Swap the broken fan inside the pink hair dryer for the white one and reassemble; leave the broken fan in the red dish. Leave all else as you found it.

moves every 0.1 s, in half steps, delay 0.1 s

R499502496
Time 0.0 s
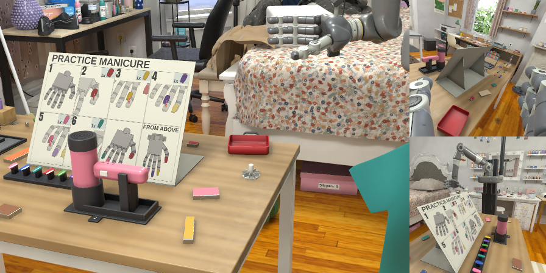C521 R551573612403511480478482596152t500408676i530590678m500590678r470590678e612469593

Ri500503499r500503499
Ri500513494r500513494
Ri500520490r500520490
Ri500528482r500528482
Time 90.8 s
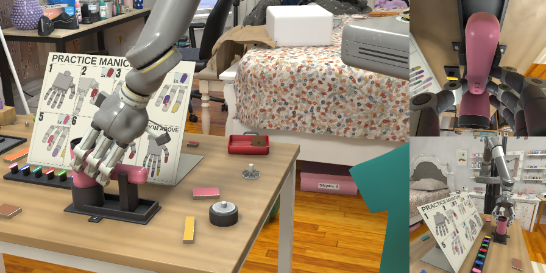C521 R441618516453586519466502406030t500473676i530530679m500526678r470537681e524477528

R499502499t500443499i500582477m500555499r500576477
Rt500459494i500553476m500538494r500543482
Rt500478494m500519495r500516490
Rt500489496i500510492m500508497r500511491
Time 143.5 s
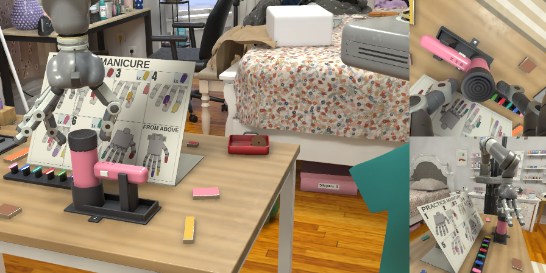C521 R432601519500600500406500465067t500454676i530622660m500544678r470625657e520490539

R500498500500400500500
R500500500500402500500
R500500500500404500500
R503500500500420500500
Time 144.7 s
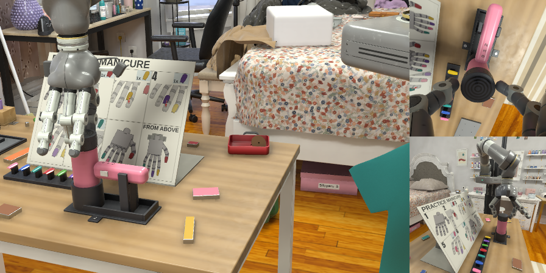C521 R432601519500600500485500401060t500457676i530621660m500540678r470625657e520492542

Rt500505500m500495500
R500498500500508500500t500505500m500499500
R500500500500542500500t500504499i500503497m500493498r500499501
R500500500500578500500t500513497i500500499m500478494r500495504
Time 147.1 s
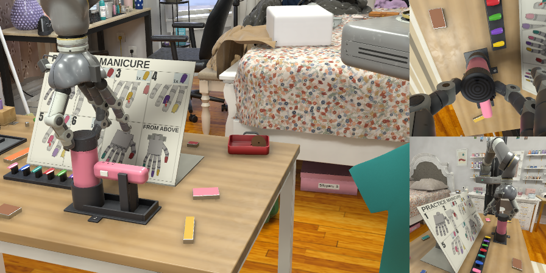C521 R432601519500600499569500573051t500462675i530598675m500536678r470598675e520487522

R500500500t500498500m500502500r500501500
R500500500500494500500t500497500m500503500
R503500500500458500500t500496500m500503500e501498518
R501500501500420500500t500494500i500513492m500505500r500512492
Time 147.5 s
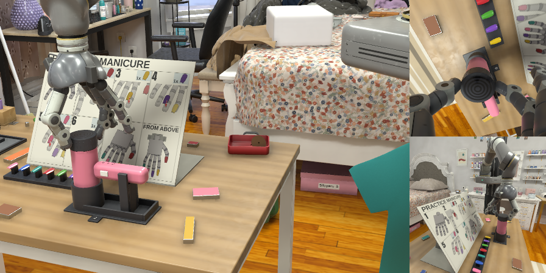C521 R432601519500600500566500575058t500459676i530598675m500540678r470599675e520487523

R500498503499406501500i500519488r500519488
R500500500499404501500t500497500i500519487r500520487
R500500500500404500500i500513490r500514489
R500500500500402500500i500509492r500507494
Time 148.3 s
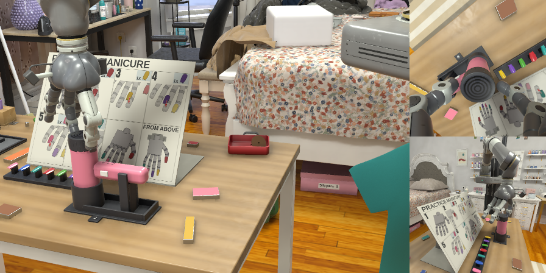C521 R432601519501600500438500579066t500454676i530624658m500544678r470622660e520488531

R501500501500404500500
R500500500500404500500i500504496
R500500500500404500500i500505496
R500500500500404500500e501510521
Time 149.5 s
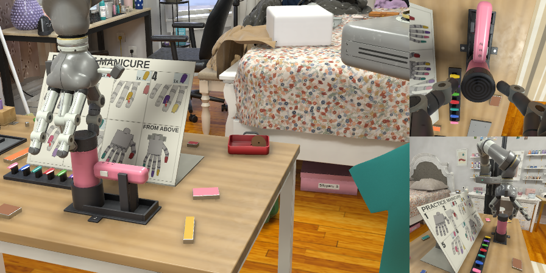C521 R432601519500600500477500403066t500454676i530625657m500544678r470624657e520492542

hold
hold
Rt500504500m500496500
Rt500505500m500495500
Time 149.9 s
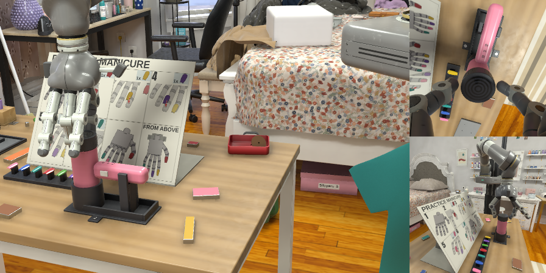C521 R432601519500600500485500401066t500454676i530625657m500543678r470624657e520493542

hold
Rt500505500m500495500
Rt500505500m500495500
R500500500500508500500t500505500m500500501
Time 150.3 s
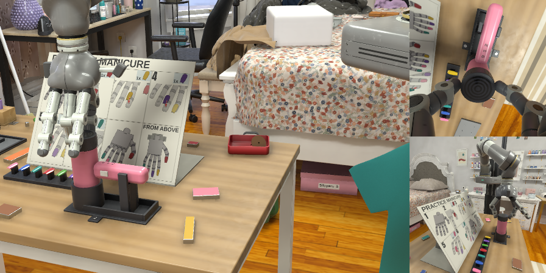C521 R432601519500600500485500401056t500460676i530625657m500539678r470624657e519493542

R500500500500542500500m500494499
R500500500500578500500t500513497i500496504m500478495r500496504
R501500499500594500500t500521494i500493506m500464488r500493506
R500500500500598500500t500525492i500493506m500462486r500493506e500494492
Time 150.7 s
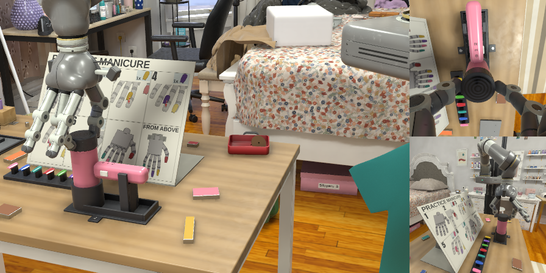C521 R432602519500600500439500421052t500461676i530622660m500537678r470621660e519491540

R501500501500598500500t500527492i500492506m500461486r500492506
R501498501500596500500i500492506r500492506
R501498499500596500500i500492506r500492506
R500498500500596500500i500492505r500492505
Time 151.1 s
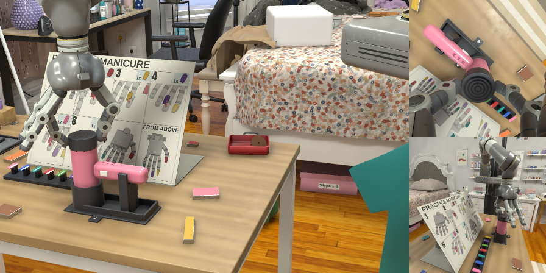C521 R432602519500600500401500485051t500462675i530612667m500537678r470612667e520490537

R500498500500596500500i500492505r500492505
R500498500500596500500
R501498499500596500500i500493504r500493504
R501498501500598500500e498498486
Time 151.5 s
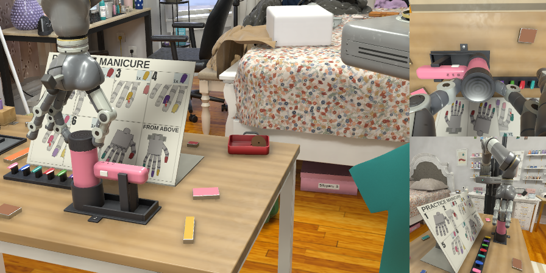C521 R432602519500600500417500556051t500462675i530604672m500537678r470604672e520488533

R500500500499598499500
R500500500499596499500i500497502r500497501
R501498499500596500500
R501500499500596500500i500498501r500497501
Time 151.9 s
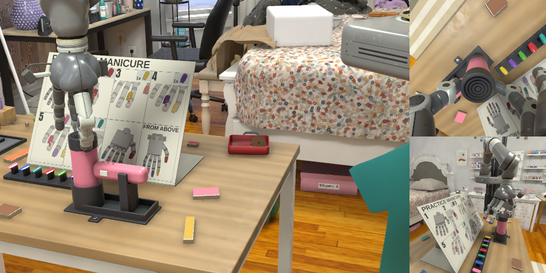C521 R432602519500600500479500598051t500462675i530600675m500537678r470599675e520488529

R503500500500596500500i500500499r500496502
R501500501500596500500
R500500500500596500500i500499500
R500500500500590500500i500496502
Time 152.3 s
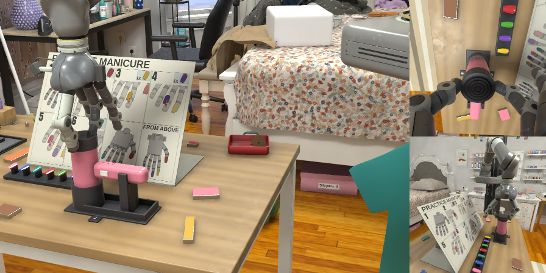C521 R432602519500600500543500590051t500462675i530599674m500537678r470595676e520487525

R501500499500554500500
R501498499500518500500
hold
hold
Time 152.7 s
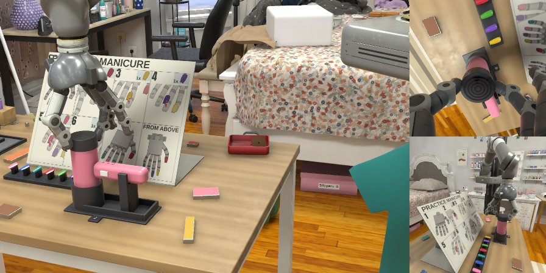C521 R432602519500600500571500570051t500462675i530595676m500537678r470595677e520487522

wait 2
R501500501500504500500
R501500501500510500500
R500498500500512500500
R501498499500512500500
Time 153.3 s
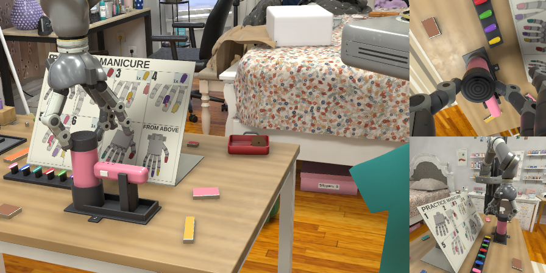C521 R432602519500600500574500567051t500462675i530595676m500537678r470595677e520488521

R501498499500512500500e500500506
R501498501500514500500
R501500501500514500500
R500500500500512500500
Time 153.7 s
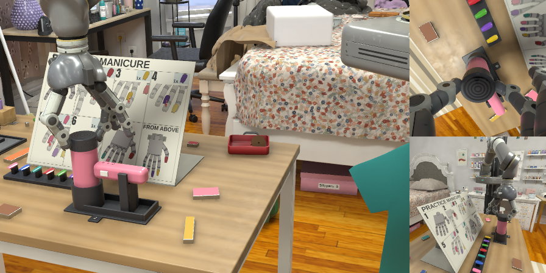C521 R432602519500600500580500560051t500462675i530595676m500537678r470595677e520488522

R501498499500512500500
R501498499500512500500
R501498499500512500500
R500500500500514500500
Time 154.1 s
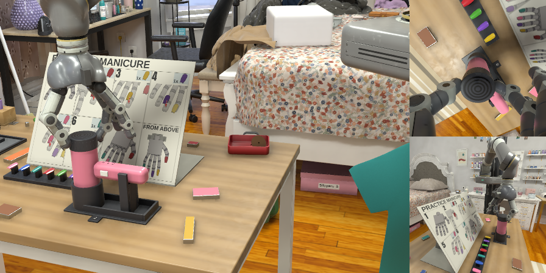C521 R432602519500600500585500553051t500462675i530595676m500537678r470595677e520488521

R501500501499514499500
R503498500499512499500
R503498500500514500500
R500500500500498500500
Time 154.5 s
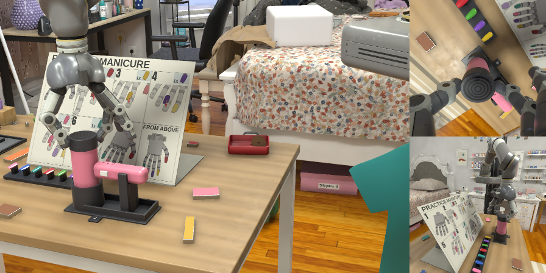C521 R432602519501600500589500546051t500462675i530595676m500537678r470595677e520488521

hold
hold
hold
hold
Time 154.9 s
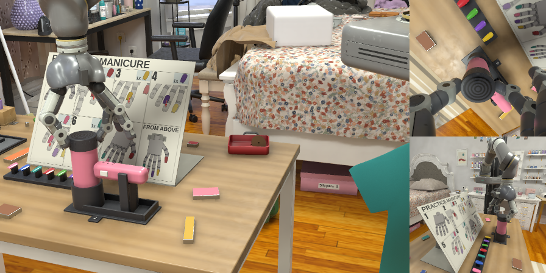C521 R432602519501600500588499548051t500462675i530595676m500537678r470595677e520488521

R501500499500502500500t500513497m500479495
Rt500501500m500499500
Rt500498500m500501500
R500498500t500497500m500502500
R500494500t500497500m500503500
R501484501t500492500i500508496m500507500r500509496
R504470502500500503500t500491500i500517491m500510500r500517491
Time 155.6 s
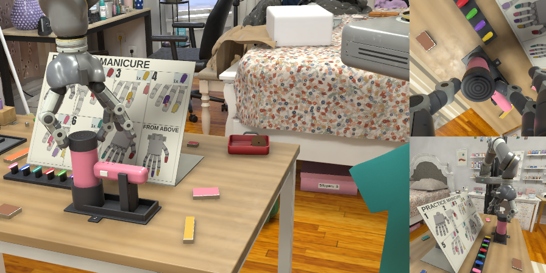C521 R432601519501600500588499548059t500458676i530595676m500540678r470595677e520487521

R507456502500500506500t500496500i500517490m500503500r500517490
R514440500501500513500t500491500i500516489m500508500r500513491
R524430499501500518500t500490500i500512491m500509500r500511492
R533426500499500525500i500512491r500512490
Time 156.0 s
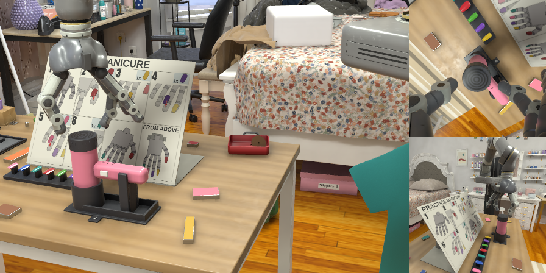C521 R434590519493600500588506548075t500450676i530614665m500549678r470613666e528471521

R538426503499500531500m500505500
R538434503499500528500i500504496
R533446500499500523500i500502498r500505496
R521464499501500516500r500505496
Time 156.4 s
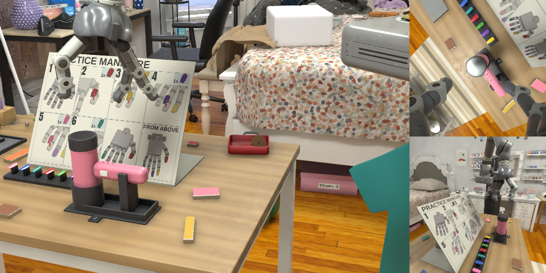C521 R442575520472596499584525548089t500443676i530623658m500555678r470619662e544451522

R511478500501500510500
Rr500503497
R501498501
hold
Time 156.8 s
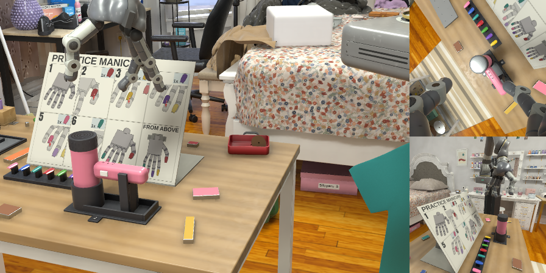C521 R444571520465594499582531548089t500443676i530625657m500555678r470624658e547448522

hold
hold
hold
hold
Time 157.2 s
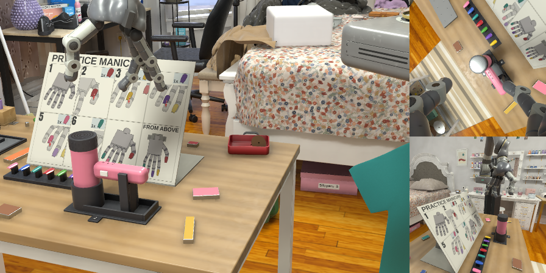C521 R444571520466594499582531548089t500443676i530625657m500555678r470624657e547448522

hold
hold
hold
hold
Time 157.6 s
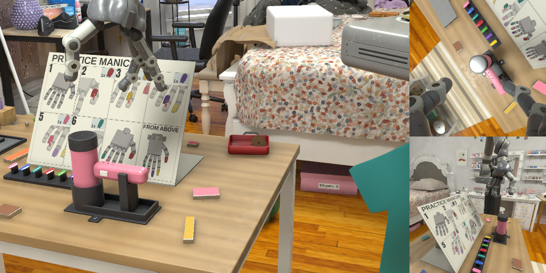C521 R444571520466594499582531548089t500443676i530625657m500555678r470624657e547448522

done
